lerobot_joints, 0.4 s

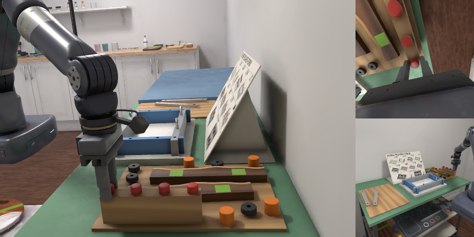R joints 38 60 56 0 65 -38, 524 -364 78, 0 0 -100, 0 -100 0, 30. Torso joints 509. Base. Camera 736 -913 379, -12 95 -28, 99 10 -7
{"j1.pos": 38.1, "j2.pos": 59.6, "j3.pos": 56.0, "j4.pos": -0.2, "j5.pos": 64.5, "j6.pos": -37.9, "grip.pos": 27, "t1.pos": 508.5, "forward.pos": 0.0, "left.pos": 0.0, "turn_left.pos": 0.0}

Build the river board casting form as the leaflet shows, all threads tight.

{"j1.pos": 38.1, "j2.pos": 55.1, "j3.pos": 54.4, "j4.pos": -0.1, "j5.pos": 70.4, "j6.pos": -37.7, "grip.pos": 0, "t1.pos": 508.8, "forward.pos": -0.1, "left.pos": -0.2, "turn_left.pos": 0.0}
